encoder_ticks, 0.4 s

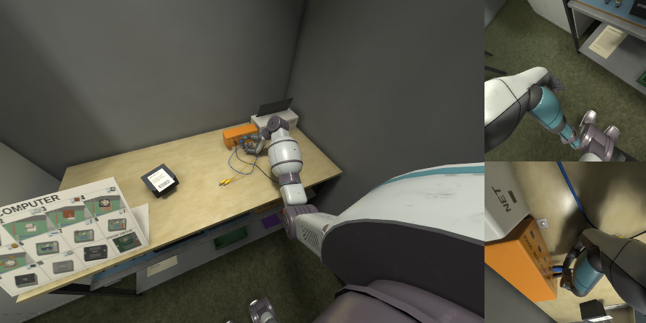R joints 36 13 23 85 44 -96 130, 753 -391 847, 73 65 -24, -32 1 -95, 0, tips 23 45 135, 28 66 136, 9 56 79. L joints -36 14 -1 132 -1 -75 77, 138 238 651, -18 -44 -88, -40 -79 47, 119, tips 21 14 152, 30 -130 154, 6 -130 154. Torso joints 524. Base. Head -31 49. Camera 149 -40 1496, 56 -33 -75, -51 -86 0
2460,2198,2312,3010,2546,950,3523,0,23,45,135,28,66,136,9,56,79,1639,2208,2032,3546,2041,1200,2924,119,21,14,152,30,-130,154,6,-130,154,524,0,0,2048,1699,2606

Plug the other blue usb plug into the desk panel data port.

2461,2202,2304,3013,2533,952,3525,1,26,58,127,30,54,129,9,55,79,1639,2208,2032,3547,2041,1200,2924,119,21,13,152,30,-130,154,6,-130,154,524,0,0,2048,1699,2606
